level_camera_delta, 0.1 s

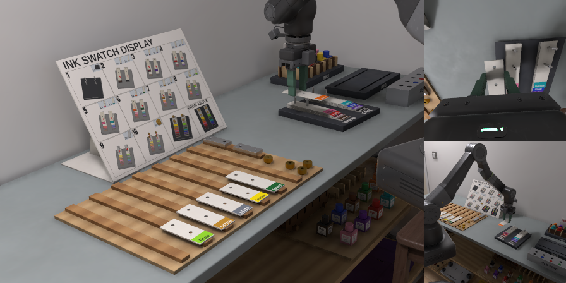R 216 473 1539, 0 100 0, 69 0 73, 39. Base. Camera 566, -2 37 93, 100 4 0

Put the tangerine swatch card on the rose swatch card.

R514505542500501500490 B500500500
